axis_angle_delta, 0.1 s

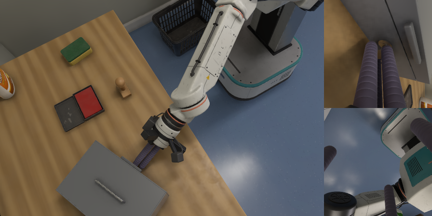R 434 3 241, 0 0 -100, 0 -100 0, 116. L 917 482 29, 83 17 -54, 54 0 84, 9. Camera 874 705 814, -11 -39 -91, -87 49 -10

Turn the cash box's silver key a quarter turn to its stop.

right position: 0.0 0.0 0.0; rotation: 0.70 -0.71 0.02 0.1
left position: -0.1 0.0 0.0; rotation: -0.92 -0.35 0.16 9.2; gripper: 0.0
